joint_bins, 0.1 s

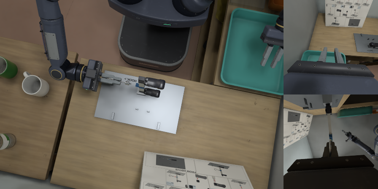R joints 11 46 -3 90 69 86 -138, 511 -81 163, 1 100 0, -100 1 0, 3. L joints 55 -20 2 121 46 42 93, 353 431 237, 77 0 -64, -1 -100 -1, 24. Torso joints 419. Base. Camera 658 45 1104, -12 -3 -99, -21 98 0

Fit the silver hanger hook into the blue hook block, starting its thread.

127 128 129 129 129 126 127 1 128 128 128 128 128 128 128 56 128 128 128 128
